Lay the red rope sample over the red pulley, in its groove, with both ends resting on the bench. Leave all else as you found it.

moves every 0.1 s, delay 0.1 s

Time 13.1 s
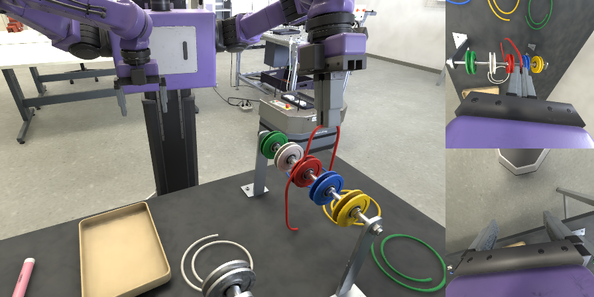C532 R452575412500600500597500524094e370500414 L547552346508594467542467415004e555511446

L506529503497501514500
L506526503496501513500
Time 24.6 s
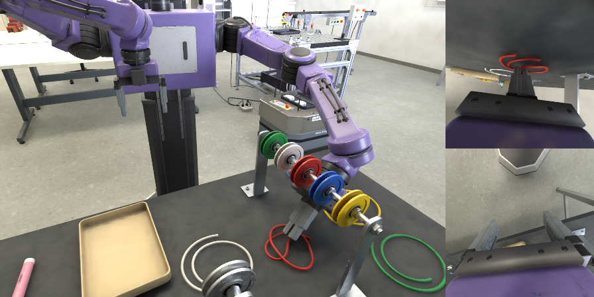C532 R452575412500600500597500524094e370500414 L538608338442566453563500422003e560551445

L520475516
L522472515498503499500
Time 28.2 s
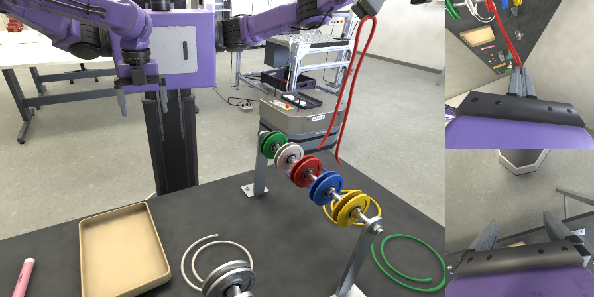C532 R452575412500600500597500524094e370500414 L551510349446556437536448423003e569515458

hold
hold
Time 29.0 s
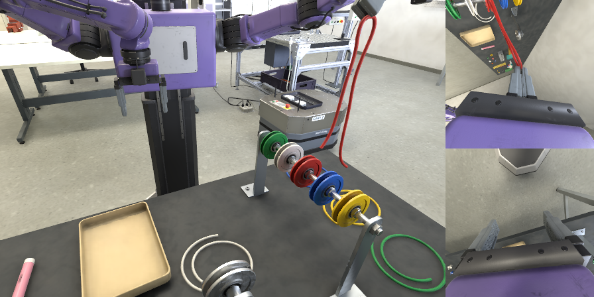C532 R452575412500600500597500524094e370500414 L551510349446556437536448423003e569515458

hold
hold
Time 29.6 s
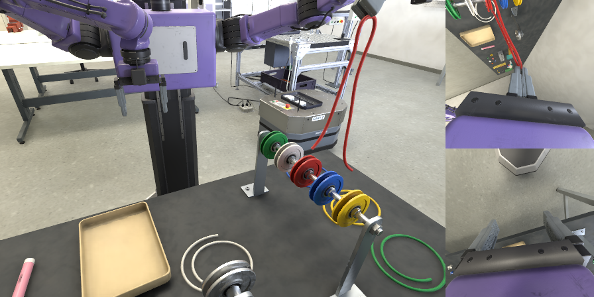C532 R452575412500600500597500524094e370500414 L551510349446556437536448423003e569515458

hold
hold
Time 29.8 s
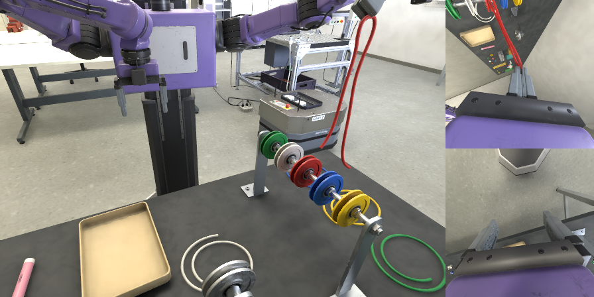C532 R452575412500600500597500524094e370500414 L551510349446556437536448423003e569515458

hold
hold
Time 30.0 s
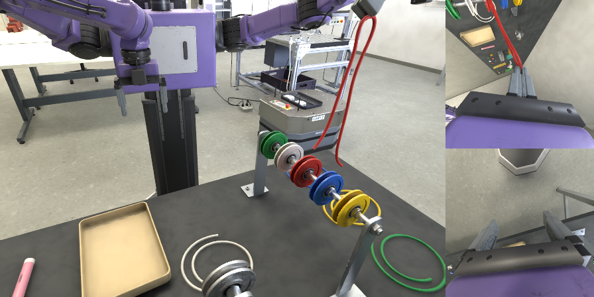C532 R452575412500600500597500524094e370500414 L551510349446556437536448423003e569515458

hold
hold
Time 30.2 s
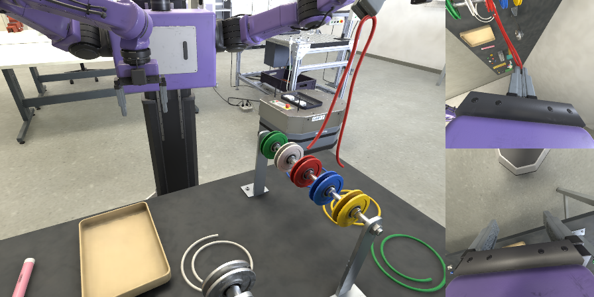C532 R452575412500600500597500524094e370500414 L551510349446556437536448423003e569515458

hold
hold
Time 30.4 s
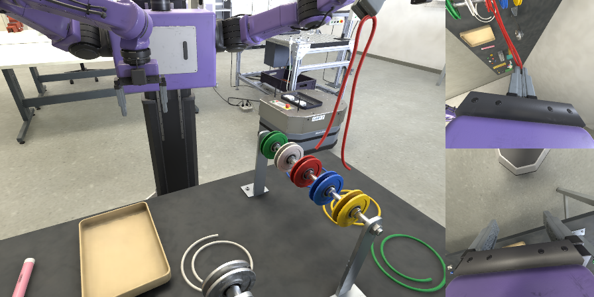C532 R452575412500600500597500524094e370500414 L551510349446556437536448423003e569515458

hold
hold
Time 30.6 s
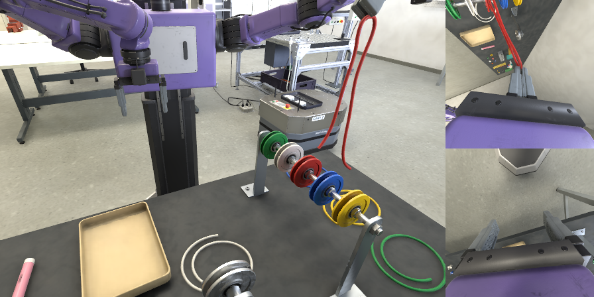C532 R452575412500600500597500524094e370500414 L551510349446556437536448423003e569515458

hold
hold
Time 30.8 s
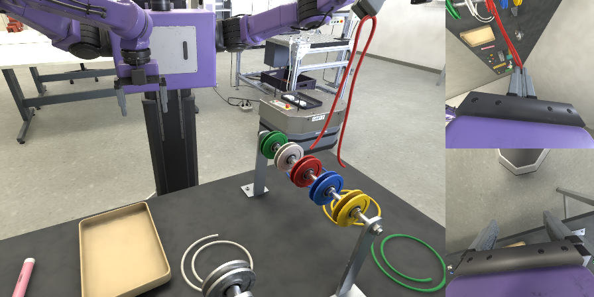C532 R452575412500600500597500524094e370500414 L551510349446556437536448423003e569515458

hold
hold
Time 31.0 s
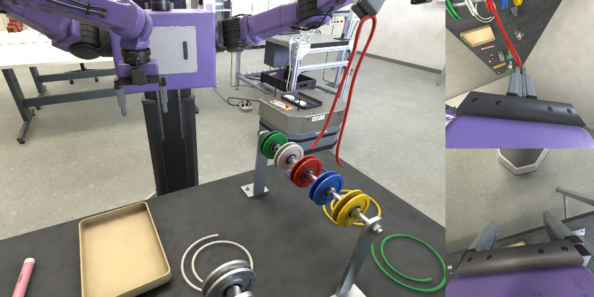C532 R452575412500600500597500524094e370500414 L551510349446556437536448423003e569515458

hold
hold
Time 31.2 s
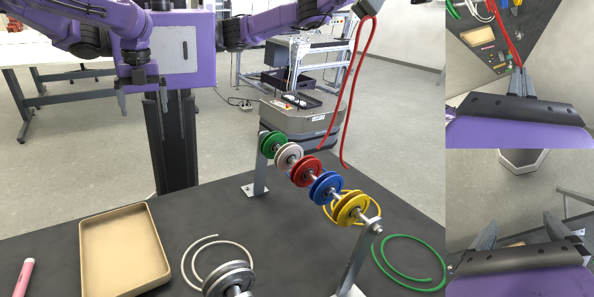C532 R452575412500600500597500524094e370500414 L551510349446556437536448423003e569515458

hold
hold
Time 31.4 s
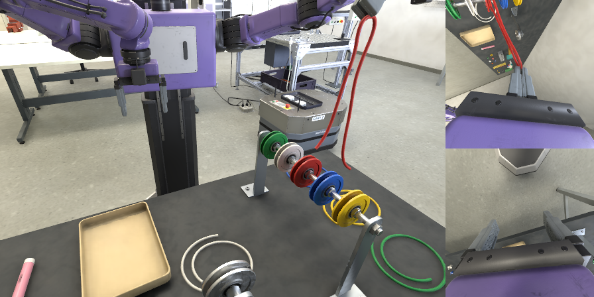C532 R452575412500600500597500524094e370500414 L551510349446556437536448423003e569515458

hold
hold
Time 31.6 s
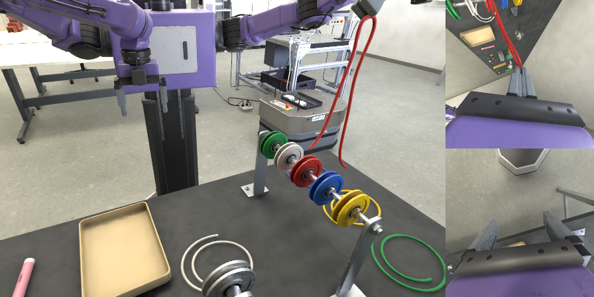C532 R452575412500600500597500524094e370500414 L551510349446556437536448423003e569515458

hold
hold
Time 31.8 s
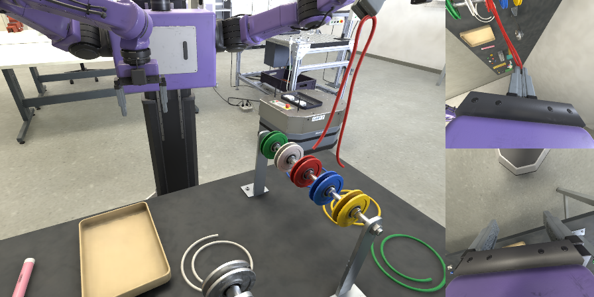C532 R452575412500600500597500524094e370500414 L551510349446556437536448423003e569515458

hold
hold
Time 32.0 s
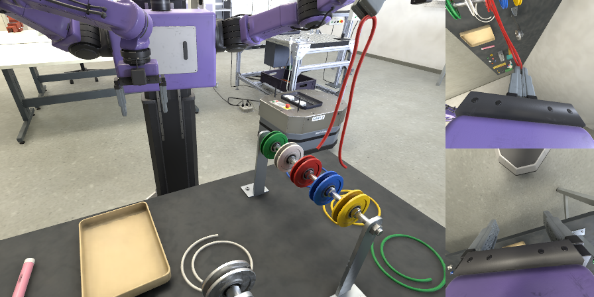C532 R452575412500600500597500524094e370500414 L551510349446556437536448423003e569515458

hold
hold
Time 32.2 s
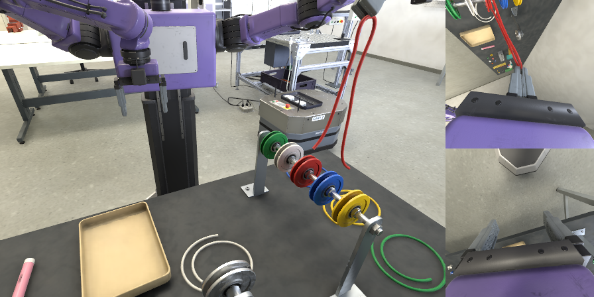C532 R452575412500600500597500524094e370500414 L551510349446556437536448423003e569515458

hold
hold
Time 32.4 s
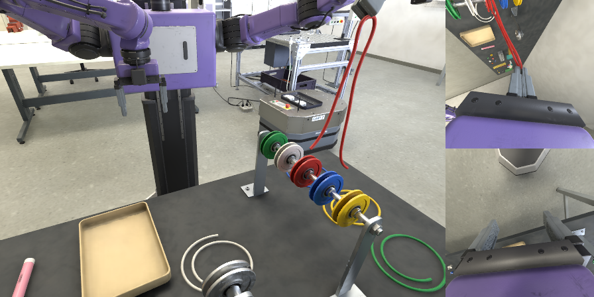C532 R452575412500600500597500524094e370500414 L551510349446556437536448423003e569515458

hold
hold
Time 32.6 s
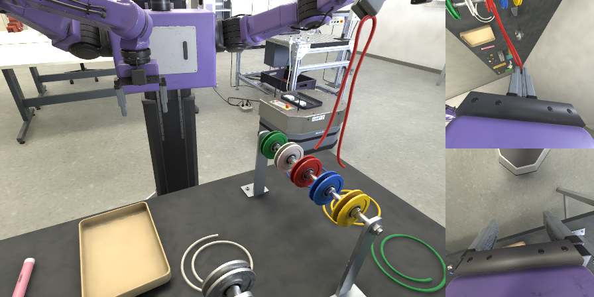C532 R452575412500600500597500524094e370500414 L551510349446556437536448423003e569515458

hold
hold
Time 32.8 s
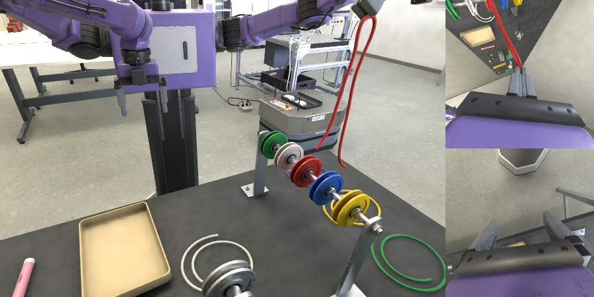C532 R452575412500600500597500524094e370500414 L551510349446556437536448423003e569515458

hold
hold
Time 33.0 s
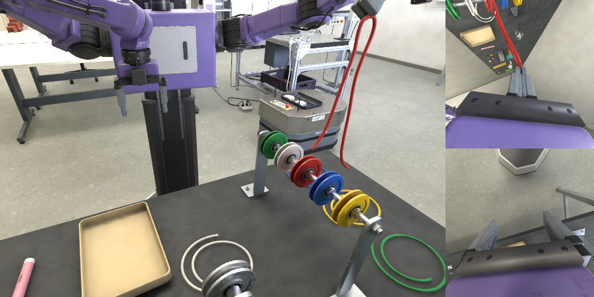C532 R452575412500600500597500524094e370500414 L551510349446556437536448423003e569515458

hold
hold
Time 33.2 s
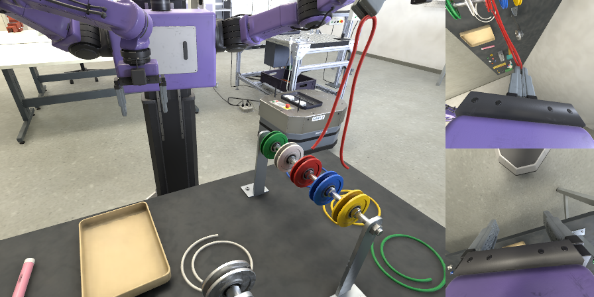C532 R452575412500600500597500524094e370500414 L551510349446556437536448423003e569515458

hold
hold
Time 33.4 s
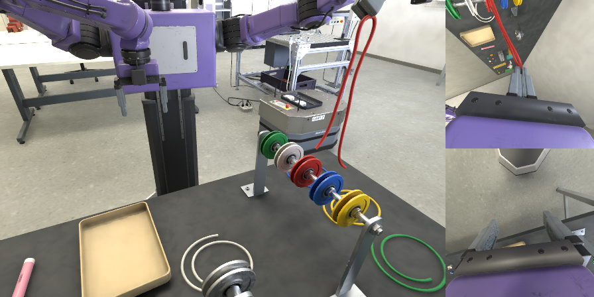C532 R452575412500600500597500524094e370500414 L551510349446556437536448423003e569515458

hold
hold
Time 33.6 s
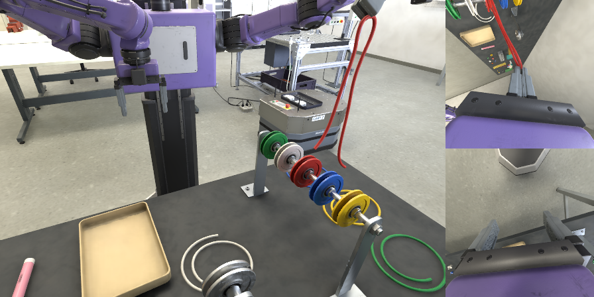C532 R452575412500600500597500524094e370500414 L551510349446556437536448423003e569515458

hold
L498500499
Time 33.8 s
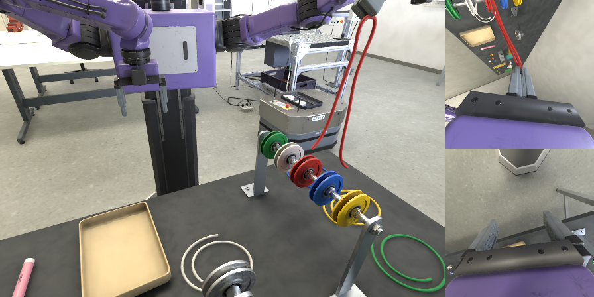C532 R452575412500600500597500524094e370500414 L551510349446556437536448423003e569515458

L491500497
L482501494
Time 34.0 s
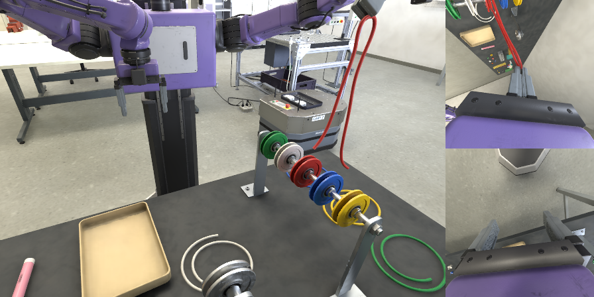C532 R452575412500600500597500524094e370500414 L551510349446556437536448423003e569515458

L474501491
L472502490
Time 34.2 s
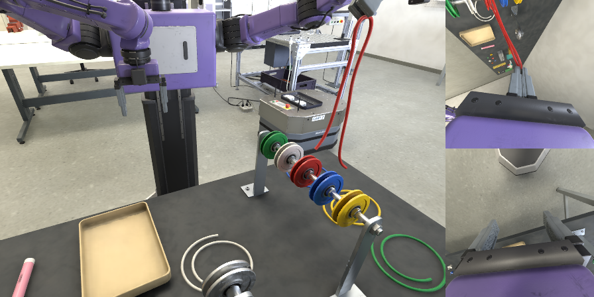C532 R452575412500600500597500524094e370500414 L549510348446556437536448423003e568514458

L474505490
L479507492
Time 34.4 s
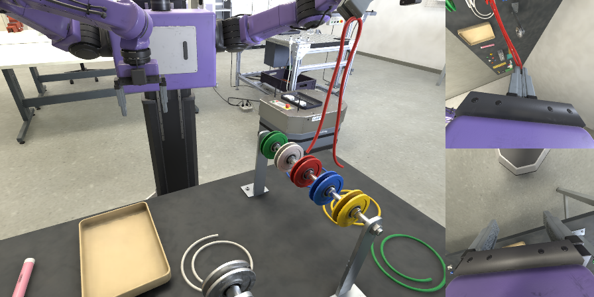C532 R452575412500600500597500524094e370500414 L544510346446556437536448422003e567514456

L485512493
L490516495502500501500e500508495
